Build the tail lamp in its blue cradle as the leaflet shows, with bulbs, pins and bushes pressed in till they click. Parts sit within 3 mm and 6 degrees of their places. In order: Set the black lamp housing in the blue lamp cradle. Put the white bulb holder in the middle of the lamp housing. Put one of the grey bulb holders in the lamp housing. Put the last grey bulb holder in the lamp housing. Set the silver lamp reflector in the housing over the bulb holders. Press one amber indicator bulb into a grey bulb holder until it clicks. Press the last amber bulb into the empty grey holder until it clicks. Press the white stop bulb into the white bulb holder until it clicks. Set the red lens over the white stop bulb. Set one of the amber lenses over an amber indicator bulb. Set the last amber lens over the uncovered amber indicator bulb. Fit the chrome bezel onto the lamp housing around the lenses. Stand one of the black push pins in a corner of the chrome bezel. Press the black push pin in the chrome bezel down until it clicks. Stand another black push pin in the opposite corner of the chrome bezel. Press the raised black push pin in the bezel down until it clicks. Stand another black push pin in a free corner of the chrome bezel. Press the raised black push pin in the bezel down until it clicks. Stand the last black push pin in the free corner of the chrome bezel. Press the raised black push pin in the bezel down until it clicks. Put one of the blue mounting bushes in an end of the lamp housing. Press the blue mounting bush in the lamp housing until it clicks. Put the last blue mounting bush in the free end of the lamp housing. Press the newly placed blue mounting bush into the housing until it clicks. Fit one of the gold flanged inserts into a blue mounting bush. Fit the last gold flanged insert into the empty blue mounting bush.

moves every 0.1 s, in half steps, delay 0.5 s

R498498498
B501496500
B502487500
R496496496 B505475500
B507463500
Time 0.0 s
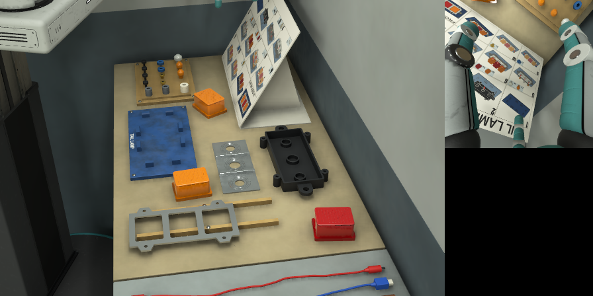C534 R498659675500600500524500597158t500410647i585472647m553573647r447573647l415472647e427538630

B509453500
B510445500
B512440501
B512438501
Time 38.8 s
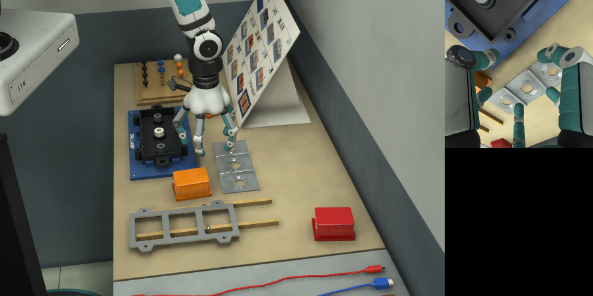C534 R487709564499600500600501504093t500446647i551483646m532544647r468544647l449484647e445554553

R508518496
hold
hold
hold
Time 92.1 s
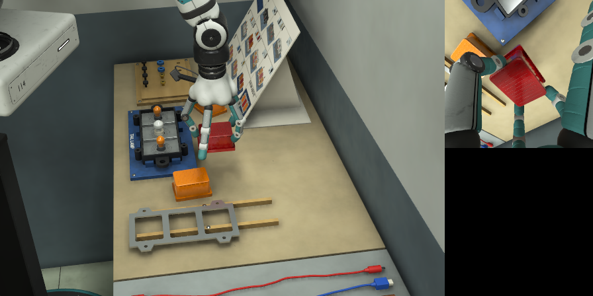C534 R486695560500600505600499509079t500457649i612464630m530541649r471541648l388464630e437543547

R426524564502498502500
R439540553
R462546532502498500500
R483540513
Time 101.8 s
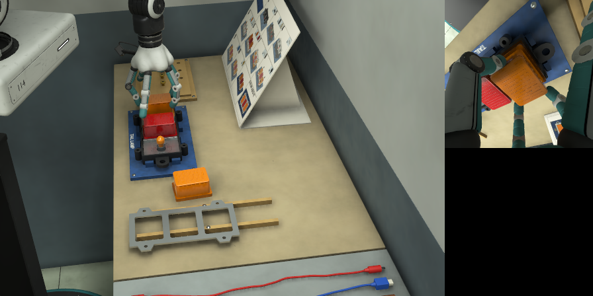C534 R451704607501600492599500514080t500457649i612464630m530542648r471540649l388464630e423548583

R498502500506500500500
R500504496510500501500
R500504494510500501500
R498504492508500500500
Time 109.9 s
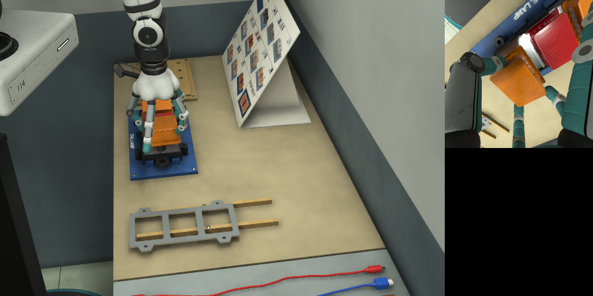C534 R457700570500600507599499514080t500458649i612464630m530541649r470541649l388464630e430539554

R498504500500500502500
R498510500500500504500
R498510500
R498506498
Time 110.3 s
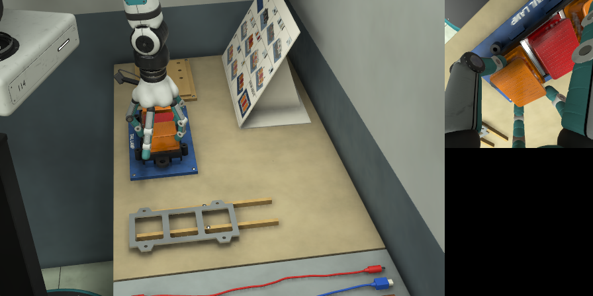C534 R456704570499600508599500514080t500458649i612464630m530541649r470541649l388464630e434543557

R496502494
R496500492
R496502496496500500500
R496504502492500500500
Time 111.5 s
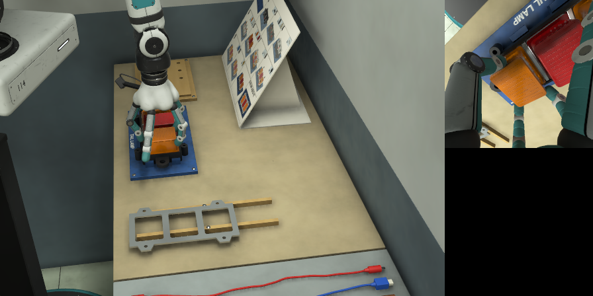C534 R456708571498600501599502514080t500458649i612464630m530541649r470541649l388464630e436546561

Rt500494500m504505500r496505500
Rt500491501
hold
Rt500491500m503505500r497505500
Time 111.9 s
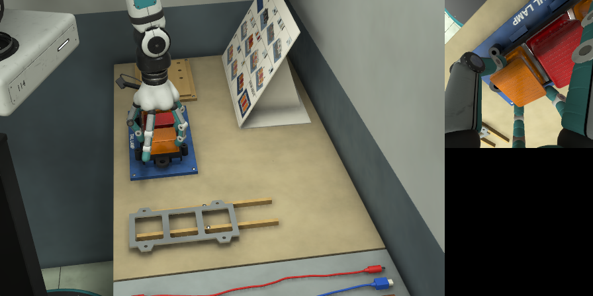C534 R456709571498600500599502514080t500458649i612464630m530541649r470541649l388464630e436547561

Rt500493500m503505500r497505500
Rt500494499m503505500r496505500
Rt500494499m504505500r496505500
Rt500495499m504505500r496505500
Rt500494499m504505500r496505500
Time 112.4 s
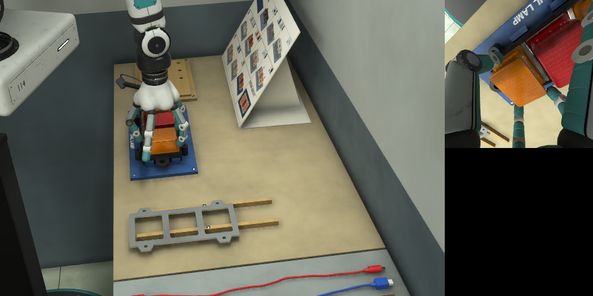C534 R456709571498600500599502514092t500450649i612464630m533545649r467545649l388464630e436546561

Rt500494499m504505499r496505499
Rt500494499m504505499r497505499
Rr497504499
Rm502503500
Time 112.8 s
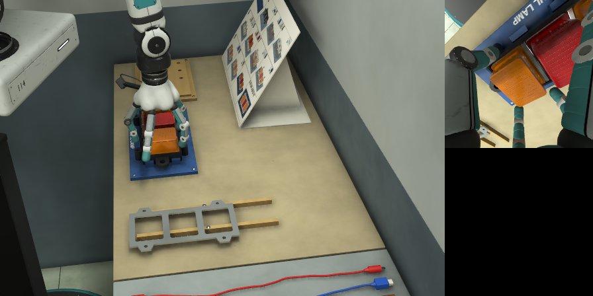C534 R456709571498600500599502514108t500441648i612464630m537552649r462552649l388464630e436546561

R498496498m504505500r496505500
R498482498m503505500
R498466496m503505500r497504501
R501464480500508500500m503505500r497504500
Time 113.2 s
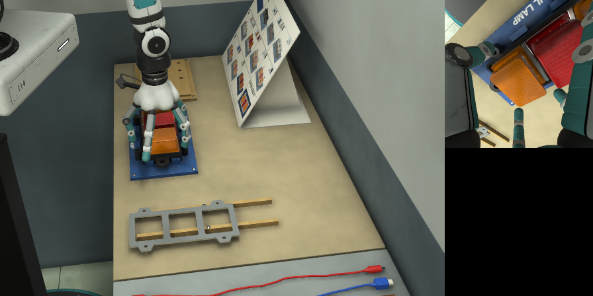C534 R456709571498600500599502514121t500435647i612464630m541557648r459557648l388464630e436546561

R506470458500518500500m504505500r497505500
R514484431500536500500m504505499r496505499
R521496413500552500500m504505499r496505499
R521506405500562500500m503504499r496505499
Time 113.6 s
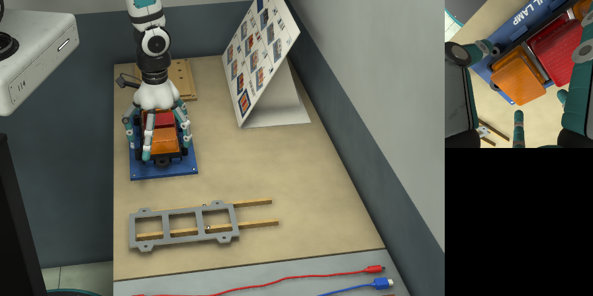C534 R456707571498600500599502514131t500433647i612464630m545562648r455562648l388464630e435545561

R519510407498568498500m502503499
R517510411498572498500
R517510415498572500500t500501500
R519512415498572500500
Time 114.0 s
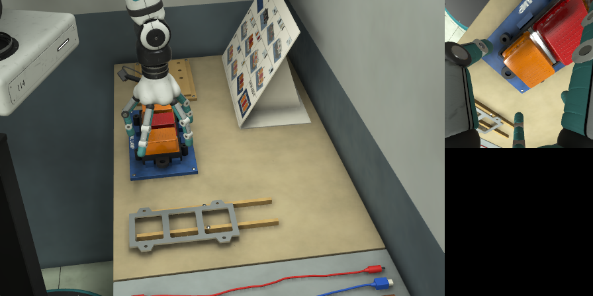C534 R458701563498600500600502499141t500433647i612464630m550568648r451568648l388464630e433540553

R519514415498572500500t500502499
R519516411498570498500
R517520409498568498500t500502499
R519524413500560500500
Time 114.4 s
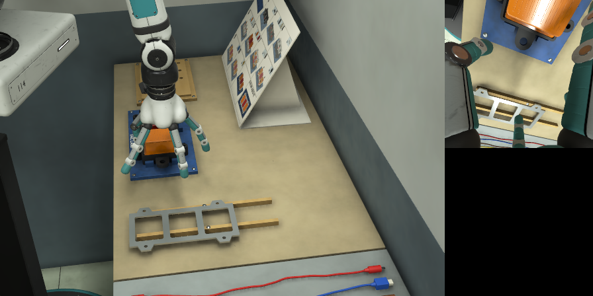C534 R464703540499600501584501445149t500432647i612464630m553573647r447573647l388464630e438543536

R516530421500548500500
R511532445498530500500
R504528470498514498500
R501516488498504498500t500499500
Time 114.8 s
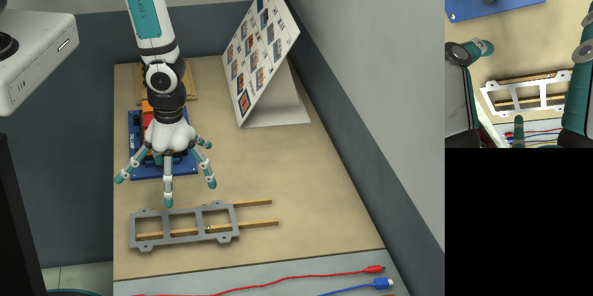C534 R468707524499600501549501413148t500434646i612464630m553573647r447573647l388464630e441546527

hold
hold
hold
hold
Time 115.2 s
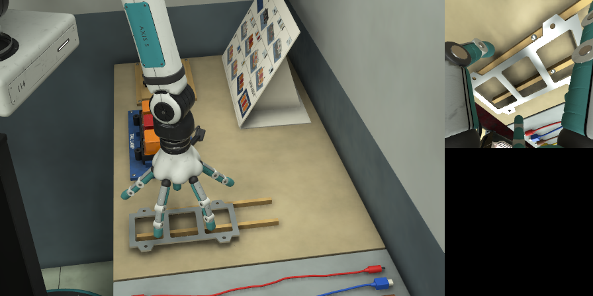C534 R472714507500600501514501401147t500436646i612464630m553573647r447573647l388464630e445554514

R498512500t500503500
R498526500
R498528502
R498522504
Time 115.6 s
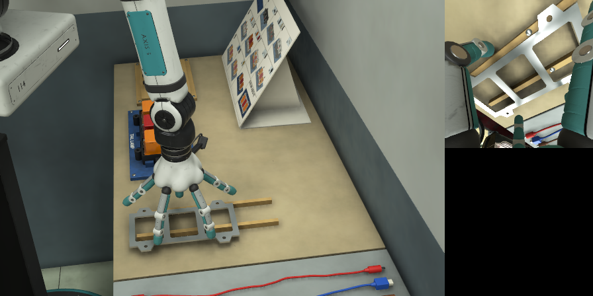C534 R472715506500600501513501401147t500435646i612464630m553573647r447573647l388464630e445555514

R495512510
R495502516
R495498520r500500499
R497498520m501496501r499501499
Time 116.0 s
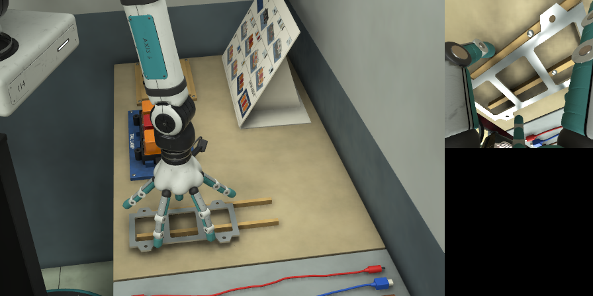C534 R472718507500600501513501401146t500437646i612464630m553573647r447573647l388464630e447557513

R497498516m502492503
Rm501492503r502494503
hold
Rt500500499
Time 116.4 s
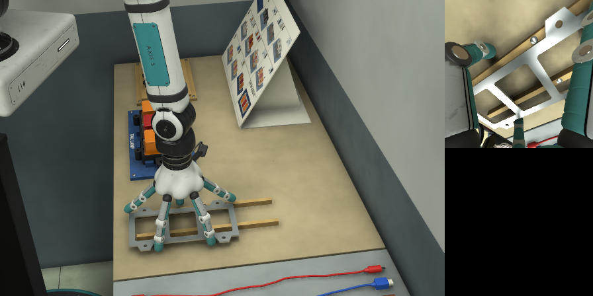C534 R472721508500600500513500401148t500438646i612464630m552576646r446574646l388464630e449560514

R500500504500498502500
R498500494500506502500
R497498488500512500500
R496498492500514500500t500501500
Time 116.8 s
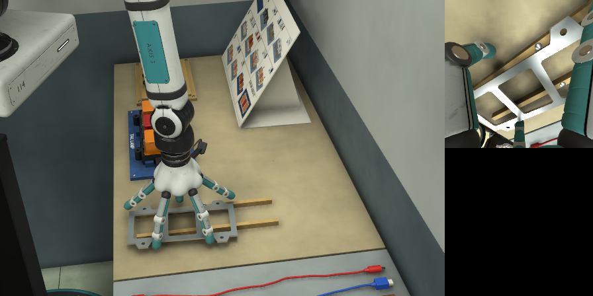C534 R471721510500600501511500401155t500438646i612464630m552583643r445579644l388464630e449559516

R494498500502514500500r501496501
R494498504502512500500r501496501
R492498506500512500500r501496502
R494500506500512500500t500499500m500497501
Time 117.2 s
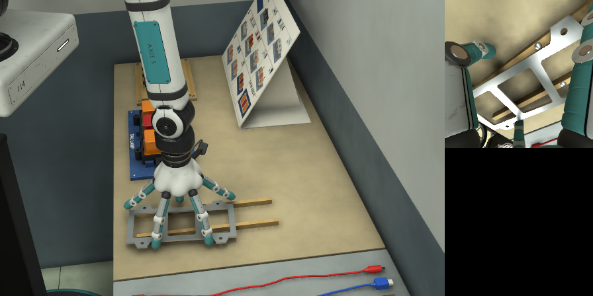C534 R471722510500600500507500400150t500438645i612464630m552578645r445575646l388464630e449559515

R494500506500512500500m500496501
R494498504500508500500
R496498502500506500500m500496501
Rm501495501
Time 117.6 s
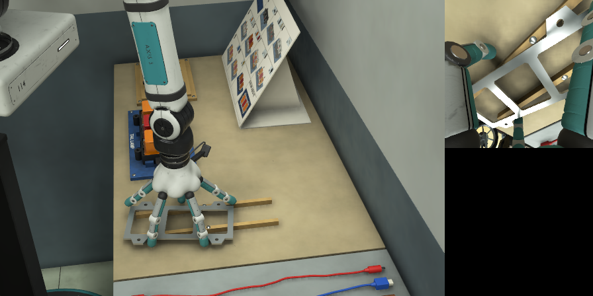C534 R471721510500600501498501400145t500439645i612464630m553574646r447571647l388464630e449559515

hold
Rm500496501r500498500
R498498502m500495501
Rt500509500m499501500r500503498
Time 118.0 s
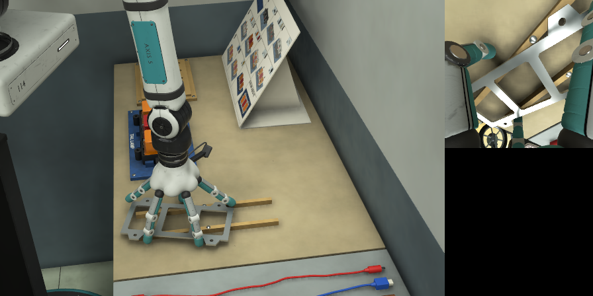C534 R469721511500600501490501401143t500438645i612464630m553573646r447569648l388464630e449559515

Rt500510500
Rt500509500m499502499
Rt500508501m500501499r499502499
Rt500507501m500501499r499501499
Rt500507500
Rt500507500
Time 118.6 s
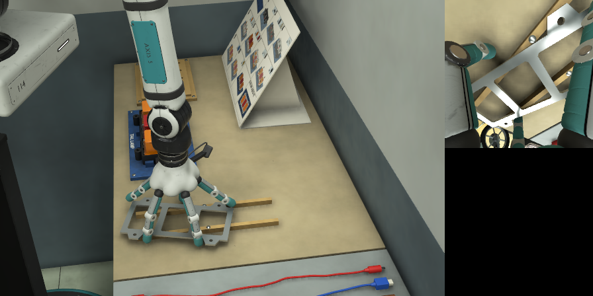C534 R470721511500600501488501401142t500440645i612464630m554572646r448570648l388464630e449559515

Rt500507500r501499500
Rt500508500
Rt500509499m499500500
Rt500510498m499500500
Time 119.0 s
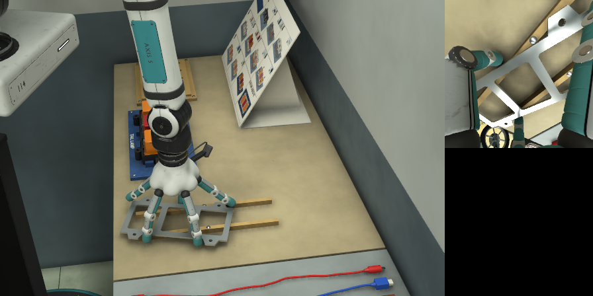C534 R470721511500600501489501401136t500453646i612464630m553575645r447573646l388464630e449559516

Rt500510498r500497501
Rt500510498
R498498498r501496501
R498486498
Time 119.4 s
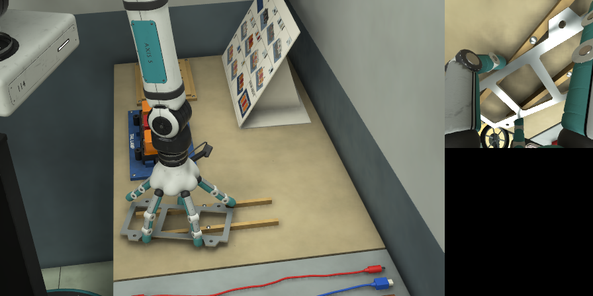C534 R470721511500600501489501401134t500458646i612464630m554576644r447573646l388464630e449559516

R496472500500498498500
R493456510500492498500
R491448524500482500500
R487450547500470500500
R482458567500458500500
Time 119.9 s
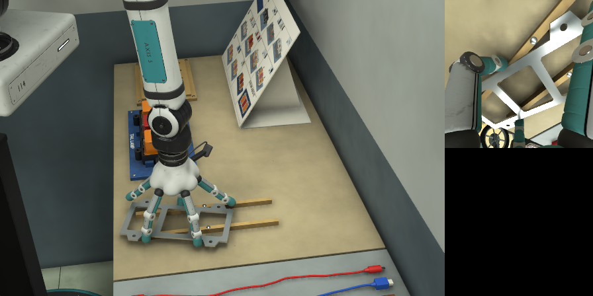C534 R470721511500600501489501401135t500461647i612464630m553579643r447575645l388464630e449559516

R480468579500448502500
R477476583502444502500
R477482583502440500500
R477486583502434500500
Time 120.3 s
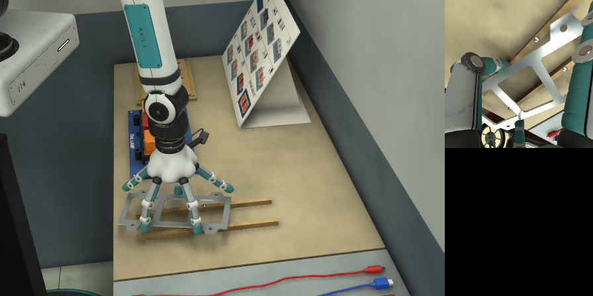C534 R468712515500600501498501400135t500462647i612464630m553580643r447576644l388464630e443549521

R475488583502432500500
R477488583502432500500
R477490585500430502500
R477490585500430502500
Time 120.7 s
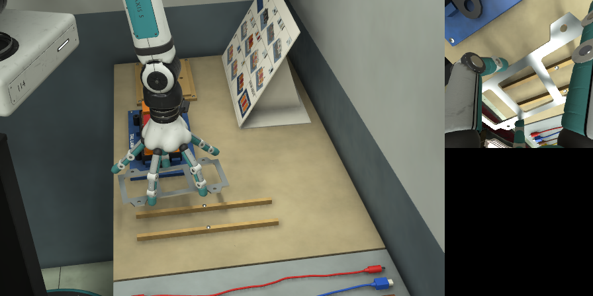C534 R465706530499600501532501405135t500462647i612464630m553580643r447576644l388464630e440545531

R477490585502434500500
R477492583502438500500
R475494583502442500500
R477498583502448502500
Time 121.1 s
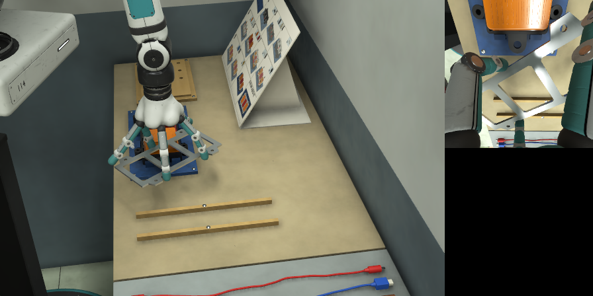C534 R460703548499600501574501433135t500462647i612464630m553580643r447576644l388464630e436542544

R478504579502456502500
R480510569502466500500
R485516547502478500500
R492520528500490500500
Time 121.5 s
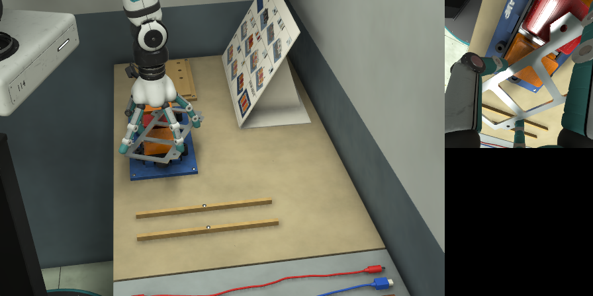C534 R454702569498600499599501483135t500462647i612464630m553580643r447576644l388464630e430541560

R497512510
R498502502502500500500
R498498498
hold
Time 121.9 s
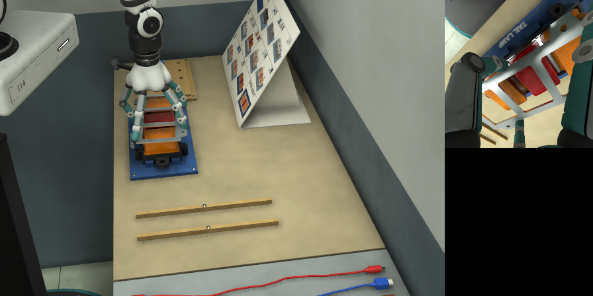C534 R450703584498600499599502511135t500462647i612464630m553580643r447576644l388464630e428542569

hold
R498502498
R498504498502498502500
R498504498
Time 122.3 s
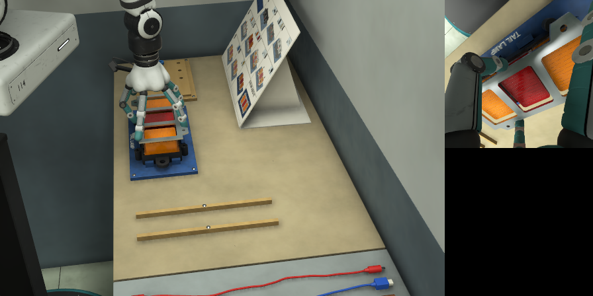C534 R449706588498600499599503516135t500462647i612464630m553580643r447576644l388464630e428545572

R498502500500500500500
R496502498
hold
R496500496
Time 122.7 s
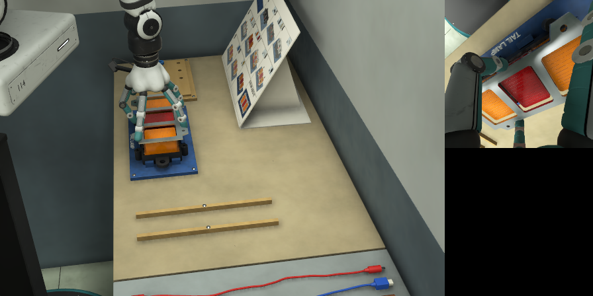C534 R449707588497600499599503516135t500462647i612464630m553580643r447576644l388464630e429546572

R498500496
hold
R500500500
hold
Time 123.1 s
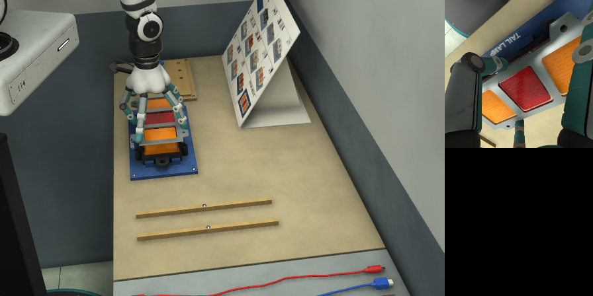C534 R449707588497600500599503517135t500462647i612464630m553580643r447576644l388464630e430546572

R498500502
R496502500
R496504498
R498502496
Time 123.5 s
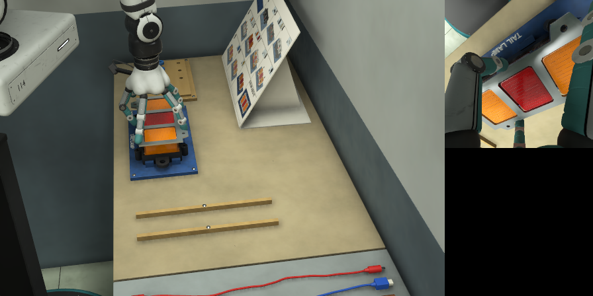C534 R449708587497600500599503517135t500462647i612464630m553580643r447576644l388464630e430546572

hold
hold
hold
R498506498
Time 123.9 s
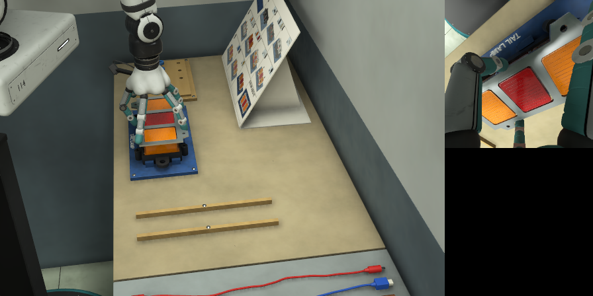C534 R449708588497600499599503517135t500462647i612464630m553580643r447576644l388464630e430547573

R498516498
R498520498
R498520498
R498518500
R496518498
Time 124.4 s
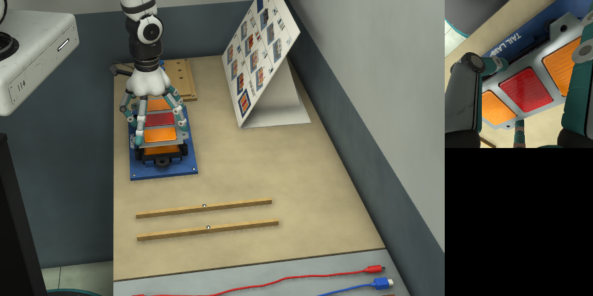C534 R449709588497600499599503517135t500462647i612464630m553580643r447576644l388464630e430547573

hold
R498502498
hold
hold
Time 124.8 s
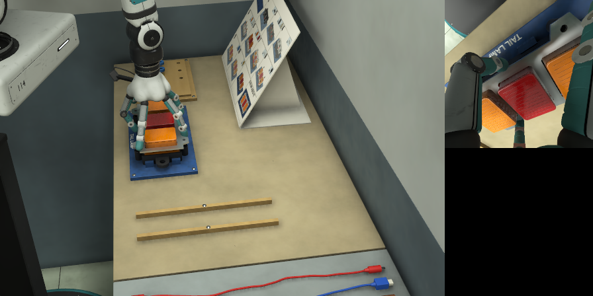C534 R449713588497600499599503517135t500462647i612464630m553580643r447576644l388464630e434552575

Rt500493500m503504497r497505497
Rm504505497r496505497
Rt500493500m504505497r496505497
Rt500493499m504503497r495505496
Rm503500499r497502498
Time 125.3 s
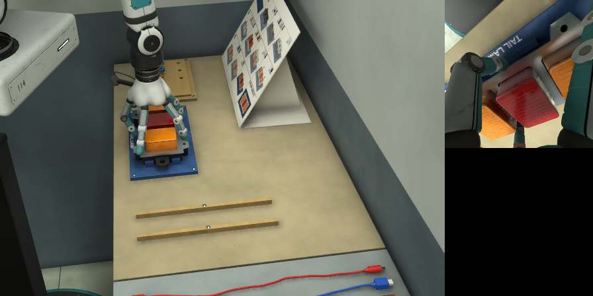C534 R449715587497600499599503517135t500462647i612464630m553580643r447576644l388464630e434553576

Rt500496499m502498501r498500500
Rt500499499m501498501r500499501
Rt500500499
Rt500501499r499501500
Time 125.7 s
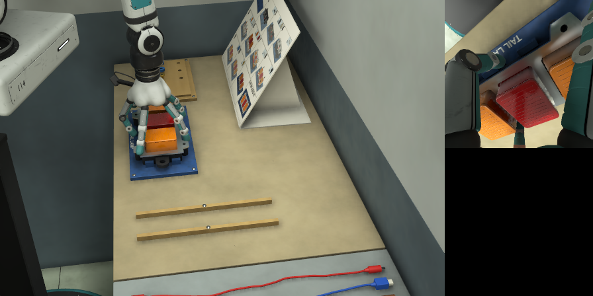C534 R449715588497600499599503517148t500455647i612464630m557585640r443581641l388464630e434553576

Rt500502499r499501500
hold
Rt500502499
R498496500t500499501
R498484500t500498501
R498470498
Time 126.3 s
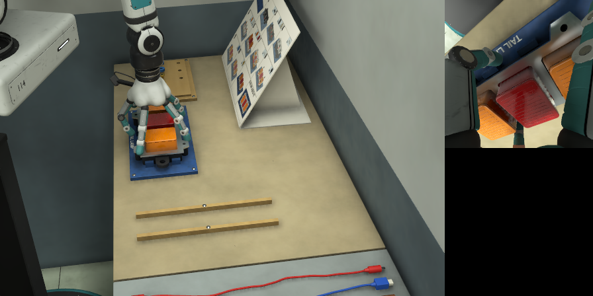C534 R449715587497600499599503517153t500452644i612464630m559583640r440583640l388464630e434553576

R498456498m501500500
R498448498
R498454498
R498466498
R498482500
hold
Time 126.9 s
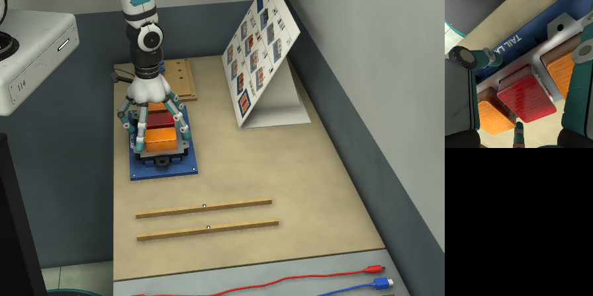C534 R449712588497600499599503517153t500451645i612464630m560583640r440583640l388464630e433550574

hold
hold
R498498498t500498500i505498494m496495504r504495503l495498494
Rt500520500m493490506r506491505
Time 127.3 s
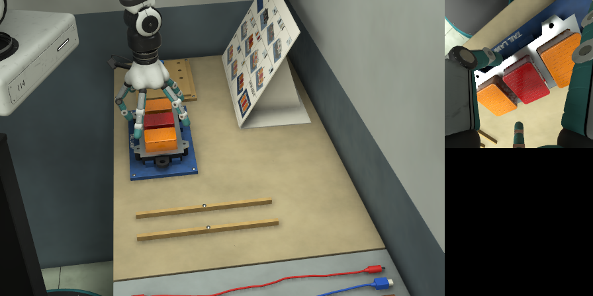C534 R449703587497600500599503517154t500451645i612464630m560583640r440583640l388464630e427543570

Rt500515503i505498494m489485508r511485508l495498494
Rt500516502i506498494m489485507r511485507l494498494
Rt500518499m489485506r511485506
Rt500516497m489484504r511485504
Rt500510498i502500498m489484503r511484503l498500498
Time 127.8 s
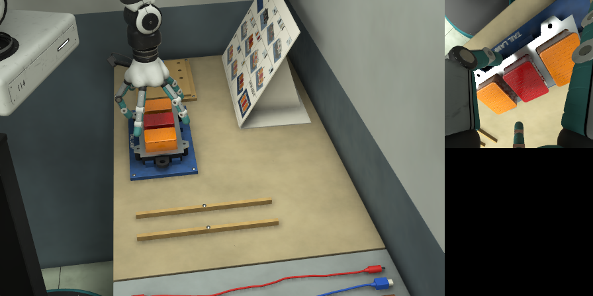C534 R449703588497600499599503517152t500450645i612464630m560582641r440582641l388463630e426542570

Rt500501501m489484502r511484502
Rm489485501r511484501
Rm489485500r511485500
Rm489485498r511485498
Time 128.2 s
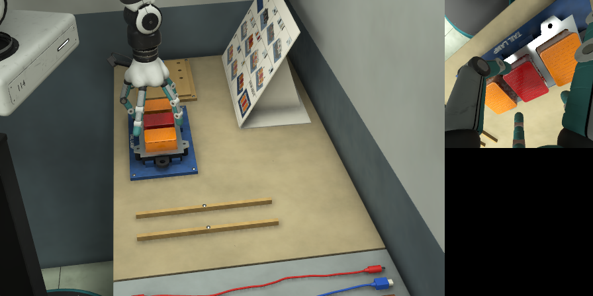C534 R449702588497600499599503517104t500476647i616462625m546563650r454563650l384462625e426542570

Rm489485497r511485497
R498498500m489485496r510486497
R495492514500496500500m491487497r509488497
R494486532500492498500m492489497r508489497
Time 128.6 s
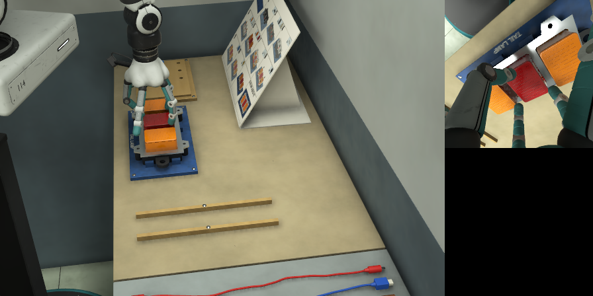C534 R449702588497600499599503517074t500480647i617462625m534546653r466546652l383462625e426542570

R491488558500478498500m494492498r506492498
R486494579498462500500
R483500593498450500500r502497499
R483504597498440498500
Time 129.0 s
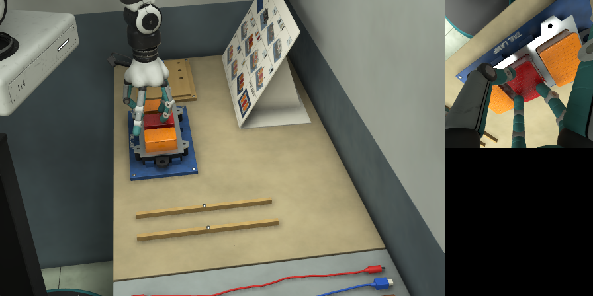C534 R449702588497600499598503517041t500480647i617462625m519526649r480527650l383462625e426542571

R485506595498434498500
R483506593498432498500
R485506593500432498500
R485508593500432498500
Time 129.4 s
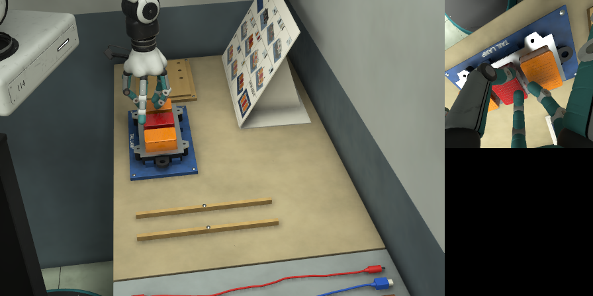C534 R447701600498600498594503533026t500480647i617462625m513517647r487518647l383462625e422543576

R483510593500434498500
R483512595500438496500
R485518591502448498500
R488524579502458498500
